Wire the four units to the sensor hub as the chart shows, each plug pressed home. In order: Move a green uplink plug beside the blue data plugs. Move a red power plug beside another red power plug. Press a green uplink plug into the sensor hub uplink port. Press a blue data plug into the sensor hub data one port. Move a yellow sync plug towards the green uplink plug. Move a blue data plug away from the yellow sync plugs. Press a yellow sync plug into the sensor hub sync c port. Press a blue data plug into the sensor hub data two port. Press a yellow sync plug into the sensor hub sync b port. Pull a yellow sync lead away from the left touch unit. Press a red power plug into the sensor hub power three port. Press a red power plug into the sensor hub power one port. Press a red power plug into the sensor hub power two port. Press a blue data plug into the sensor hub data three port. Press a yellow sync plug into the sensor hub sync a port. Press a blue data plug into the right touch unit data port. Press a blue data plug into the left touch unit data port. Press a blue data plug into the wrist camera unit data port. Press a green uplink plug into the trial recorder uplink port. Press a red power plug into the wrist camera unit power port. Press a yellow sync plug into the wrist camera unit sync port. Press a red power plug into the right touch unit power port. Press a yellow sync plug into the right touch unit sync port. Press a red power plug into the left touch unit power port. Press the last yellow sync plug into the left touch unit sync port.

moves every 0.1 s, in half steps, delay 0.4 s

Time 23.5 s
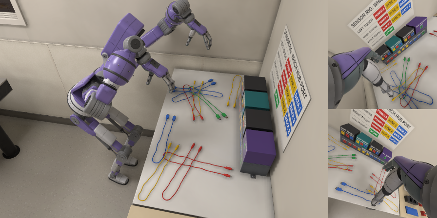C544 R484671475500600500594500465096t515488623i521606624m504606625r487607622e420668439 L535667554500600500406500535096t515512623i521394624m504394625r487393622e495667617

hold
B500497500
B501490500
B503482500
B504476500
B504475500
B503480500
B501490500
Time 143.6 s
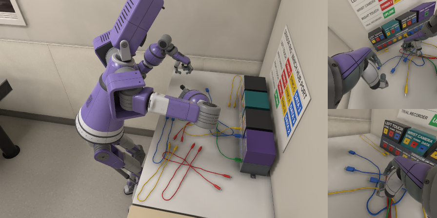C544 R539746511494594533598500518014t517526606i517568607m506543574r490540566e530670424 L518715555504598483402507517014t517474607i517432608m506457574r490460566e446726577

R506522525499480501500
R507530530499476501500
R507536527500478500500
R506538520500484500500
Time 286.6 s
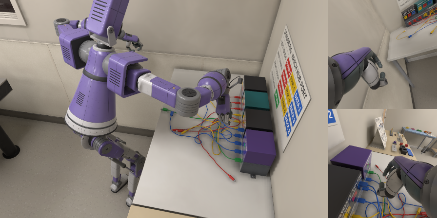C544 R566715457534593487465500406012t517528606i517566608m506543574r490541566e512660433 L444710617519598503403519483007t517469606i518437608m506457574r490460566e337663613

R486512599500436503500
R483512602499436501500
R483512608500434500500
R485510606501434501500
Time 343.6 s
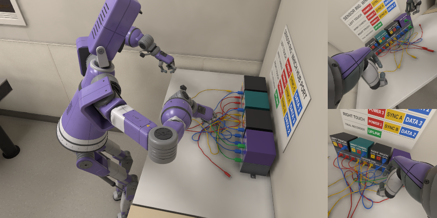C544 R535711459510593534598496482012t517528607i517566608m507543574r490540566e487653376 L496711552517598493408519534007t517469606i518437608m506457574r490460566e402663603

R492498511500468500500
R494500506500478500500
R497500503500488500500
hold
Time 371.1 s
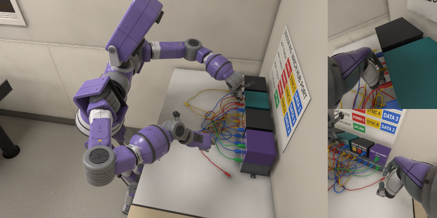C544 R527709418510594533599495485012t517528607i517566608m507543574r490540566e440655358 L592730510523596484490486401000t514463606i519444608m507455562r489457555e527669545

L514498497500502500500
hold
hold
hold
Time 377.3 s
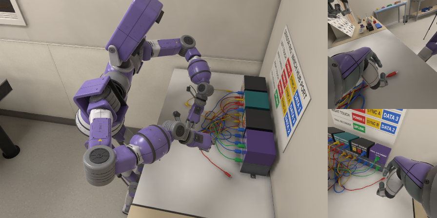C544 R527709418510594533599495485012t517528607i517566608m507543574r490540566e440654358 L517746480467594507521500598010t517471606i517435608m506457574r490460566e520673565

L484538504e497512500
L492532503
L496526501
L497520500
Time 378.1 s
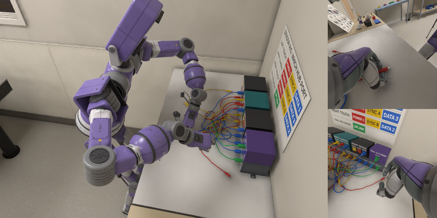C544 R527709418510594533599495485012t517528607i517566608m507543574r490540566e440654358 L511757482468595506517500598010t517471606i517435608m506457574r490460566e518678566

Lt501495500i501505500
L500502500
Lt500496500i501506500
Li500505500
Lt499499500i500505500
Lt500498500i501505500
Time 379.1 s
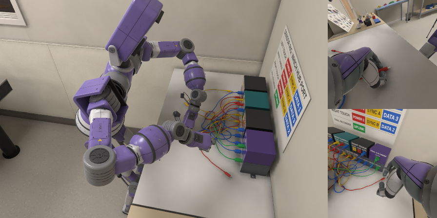C544 R527709418510594533599495485012t517528607i517566608m507543574r490540566e440654358 L511758482468595506517500598002t517466607i518442608m506457574r490460566e518679565

Lt501487494i502512494m500500497r500500497
Lt501490496i502509496m500500497r500500497
Lm500500497
Li500510495m500500497r500500497
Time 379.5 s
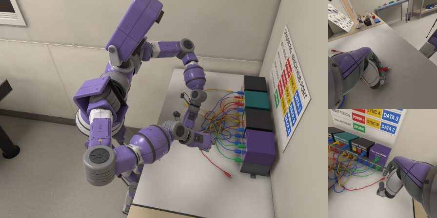C544 R527709418510594533599495485012t517528607i517566608m507543574r490540566e440654358 L511759482468595506518500598000t518465605i519445606m506457571r490460563e518679565

L500494500
L500484500m500500497r500499497
L501462501501496499500
L503436500501490499500
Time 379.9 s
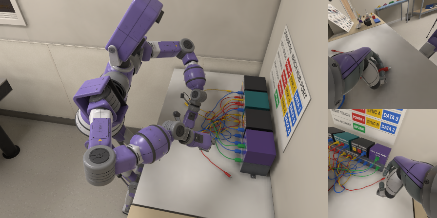C544 R527709418510594533599495485012t517528607i517566608m507543574r490540566e440654358 L511759482468595506518500598000t518465606i521444607m506457568r490460561e518679565

L507410499501478501500m500499498r500499499e494440531
L514390497501462501500t502488494i501511494e489426537
L521394496504448501500r500499499
L530410493504436501500t502486492i501513492m500499499
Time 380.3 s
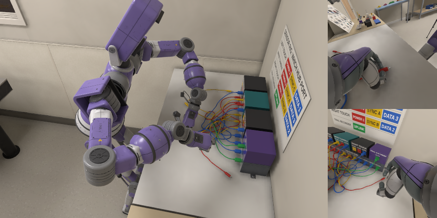C544 R527709418510594533599495485012t517528607i517566608m507543574r490540566e440654358 L511755482468595506517499599000t518465606i520445608m506457565r490459557e518677567

L535440493504432504500t503484490i502515490
L540460491504432504500t503481488i502517488
L542474491503432506500t504479487i503518487
L544482490503432506500t504478485i505520485
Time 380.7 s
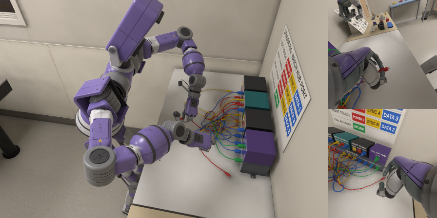C544 R527709418510594533599495485012t517528607i517566608m507543574r490540566e440655358 L514734481468595499492498600000t518465606i520445608m506456563r490458556e516663574

L544490490503432506500
L544492490501432504500e510506487
L545496489501432504500
L545496489501430504500
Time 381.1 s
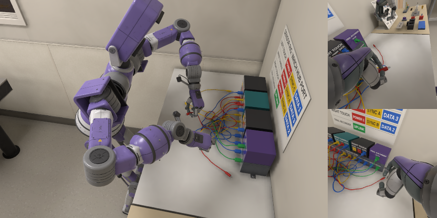C544 R527709418510594533599495485012t517528607i517566608m507543574r490540566e440655358 L523724479469594485441494581000t518464606i519445608m506455563r490457556e513655577

L545500489500430506500
L544500490499432504500
L545500489499430504500e530506448
L544500487499432504500e530502442
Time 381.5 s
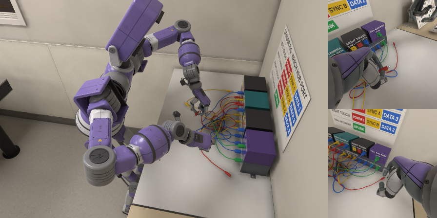C544 R527709418510594533599495485012t517528607i517566608m507543574r490540566e440655358 L532723476476593473411490544000t519464605i519445607m506455563r490457556e516657573

L545502489499432504500e528504438
L544502487497432506500e525508438
L544504487497432506500e524510433
L547502487497432503500e521512431
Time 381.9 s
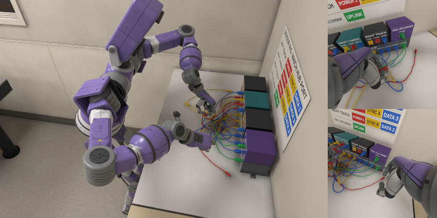C544 R527709418509594533599495485012t517528607i517566608m507543574r490540566e440655358 L542723474489592463401487497000t519464605i519445607m506455563r490457556e522659563

L547506487497432503500e518514431
L548508486496434501500e514516432
L552510484496434501500e511518429
L555514484496436501500t502479486e507520428
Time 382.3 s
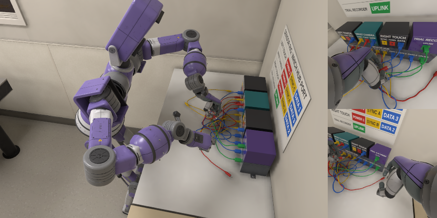C544 R527709418510594533599495485012t517528607i517566608m507543574r490540566e440654358 L552723471505591459415482451000t519464605i519445607m506455563r490457556e527661550

L554518486496442501500e503520432
L549518487496452499500
L541520490496466499500
L530518493499478499500
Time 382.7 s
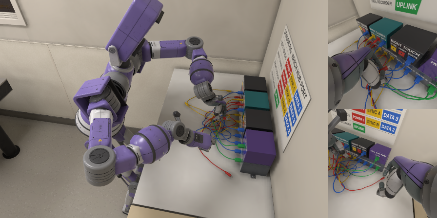C544 R527709418510594533599495485012t517528607i517566608m507543574r490540566e440654358 L562724468520590462443479421000t519464605i519445607m506455563r490457556e529664539

L520512497499488499500
L508504497t501480487i504519486r500499499
Lt500484491i503516490m500500499
Lt500489494i503512493m500499498r500499498
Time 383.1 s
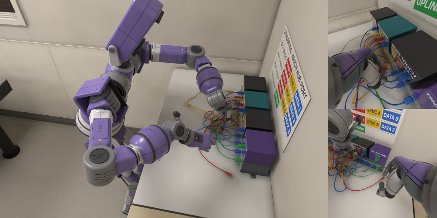C544 R527709418510594533599495485012t517528607i517566608m507543574r490540566e440654358 L573729466532589469476476406000t519464605i519445607m506455563r490457556e528669525

Lt500491495i502510494m500500499r500500499
hold
L501500501501500501500m500500501r500500501
L507502499503502508500
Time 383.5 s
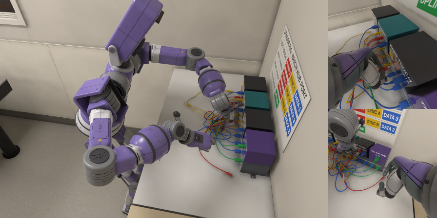C544 R527709418510594533599495485012t517528607i517566608m507543574r490540566e440654358 L575730465534589470479476405000t519464606i519445608m506455562r490457555e528670524

L514502497504504516500
L517502497504506521500
L518502499504506521500
L513502499503504514500
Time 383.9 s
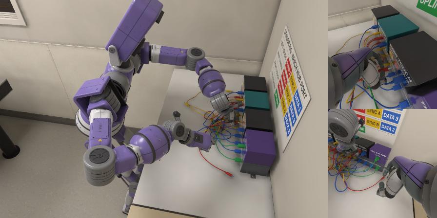C544 R527709418510594533599495485012t517528607i517566608m507543574r490540566e440654358 L575730465533590470479476405000t517465606i523445608m506455562r490456555e528670523

L510502499t503488493i498511493
L507500499
L510500499t503489494i498510494
L510500499500496500500i501509495
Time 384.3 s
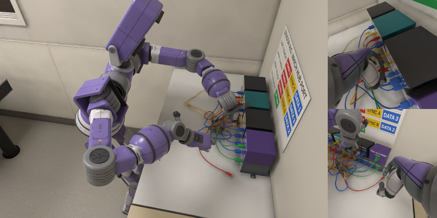C544 R527709418510594533599495485012t517528607i517566608m507543574r490540566e440654358 L578730465520594472479476405000t517465606i523445608m506454562r490456555e528669519

L510500499500492500500
L508498497500492500500t503487493i499512492
Lt504485491i500514490
L506498497t505483490i501516489
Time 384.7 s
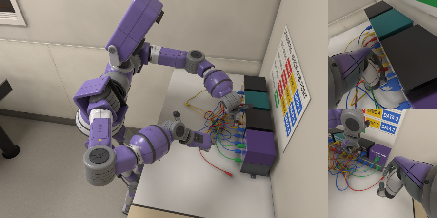C544 R527709418510594533599495485012t517528607i517566608m507543574r490540566e440654358 L580731465518594472479476405000t518465606i521445608m506454562r490456555e527670517

Lt504480488i503517488
Lt504478486i504519486
Li505520485
L507500501500496500500
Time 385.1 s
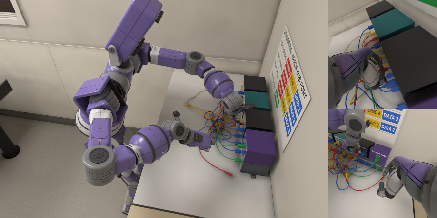C544 R527709418510594533599495485012t517528607i517566608m507543574r490540566e440654358 L581731465518595473483476404000t518465606i519445608m506454562r490456555e527670515

L511500500500488500500
L514500500500484500500
L518498501501488499500
L520498503500492497500
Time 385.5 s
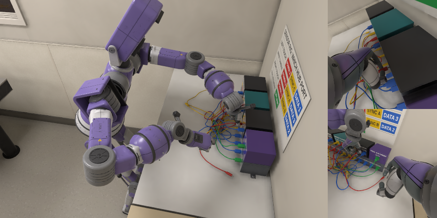C544 R527709418510594533599495485012t517528607i517566608m507543574r490540566e440654358 L581731464518595473483476404000t518465606i519445608m506454562r490456555e527670515

L523498503
L524500501t504479486i505521484
hold
hold
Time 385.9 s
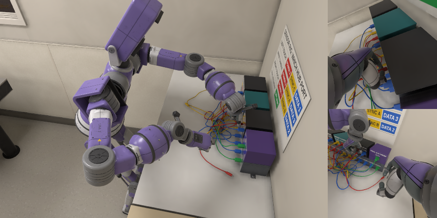C544 R527709418510594533599495485012t517528607i517566608m507543574r490540566e440654358 L582730464520595475490476403000t517464605i519445608m506454562r490456555e526670511

hold
hold
hold
L506498503t503488493i503513492
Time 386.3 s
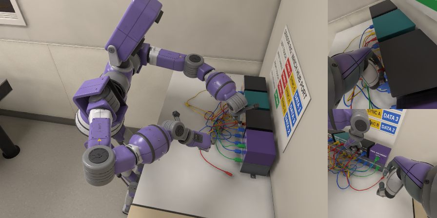C544 R527709418510594533599495485012t517528607i517566608m507543574r490540566e440654358 L583730464521594475491476403000t515464605i519444608m506454562r490456555e526670509

L499498504t500499499i500502499
L497500506501500501500t500501500i500499500
L499498504t500502500i500499500
L497494503t500502500i500498500
L493486501501500499500t500502499i500498499e503486506
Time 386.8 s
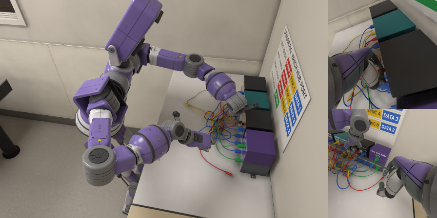C544 R527709418510594533599495485012t517528607i517566608m507543574r490540566e440654358 L583730464522594475491476403000t515464606i519444608m506454562r490456555e526670510

L483472503504498496500t501505500i499494499m500501504r500502503e506478511
L472460506511498494500t502503500m500502507r500503506
L458452509520500494500t502501501m500501508r500502507
L448450510527500493500m500501507r500502506
